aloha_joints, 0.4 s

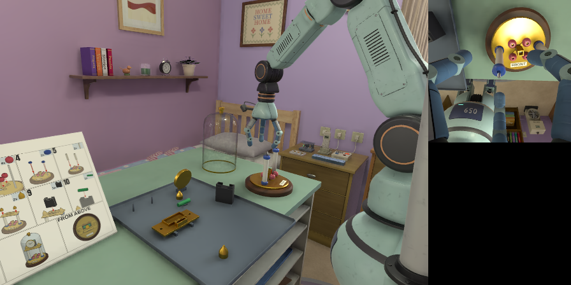R joints 15 19 109 2 48 98, 444 -120 1041, 1 0 -100, -42 -91 -1, 79, tips 0 -48 146, 41 24 146, -41 24 147. Torso joints 316. Base. Camera -68 681 1298, 66 -70 -27, -72 -69 3
[0.269, 0.329, 1.894, 0.037, 0.833, 1.705, 0.56, 0.000, -0.048, 0.146, 0.041, 0.024, 0.146, -0.041, 0.024, 0.147, 0.316, 0.000, 0.000, 0.000]

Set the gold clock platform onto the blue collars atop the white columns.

[0.054, 0.336, 1.959, 0.025, 0.761, 1.820, 0.56, 0.000, -0.048, 0.146, 0.042, 0.024, 0.146, -0.042, 0.024, 0.147, 0.316, 0.000, 0.000, 0.000]
